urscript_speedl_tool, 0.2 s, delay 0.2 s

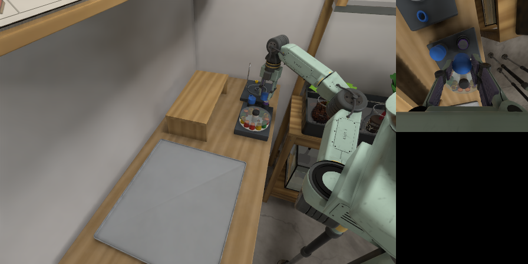R 326 607 867, 0 100 -1, 78 0 -63, 38. Base. Camera 762, -2 71 70, 100 3 0

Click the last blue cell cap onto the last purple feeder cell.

speedl(in_tool([0.008, -0.001, 0.049, 0.00, 0.00, 0.00]), a=5)
rq_move(193)
set_base([0.000, 0.000, 0.00])
